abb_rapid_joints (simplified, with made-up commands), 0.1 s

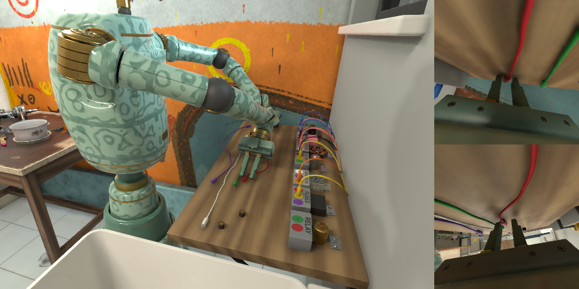R joints 80 -9 -114 49 143 -145 50, 443 -102 20, -27 -69 -67, 93 -37 0, 22. L joints 86 40 -119 81 63 -88 -30, 581 408 15, 41 62 -67, -83 55 0, 22. Torso joints 353. Base. Camera 415 -810 433, -9 91 -40, 100 10 0
T_ROB_R: MoveAbsJ [79.9,-8.5,-113.6,48.9,142.7,-144.8,49.8], v10, fine, tool0;
T_ROB_R: g_MoveTo 21.6;
T_ROB_L: MoveAbsJ [86.1,39.6,-118.8,81.0,63.0,-88.0,-30.0], v10, fine, tool0;
T_ROB_L: g_MoveTo 21.5;
Set_torso [353.3];
Set_base [0.0,0.0,0.0];

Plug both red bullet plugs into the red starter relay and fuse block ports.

T_ROB_R: MoveAbsJ [79.3,-8.9,-113.4,48.0,141.8,-144.7,49.2], v40, fine, tool0;
T_ROB_L: MoveAbsJ [86.0,39.5,-118.9,80.8,63.0,-87.7,-30.1], v20, fine, tool0;
Set_base [0.1,0.1,0.0];
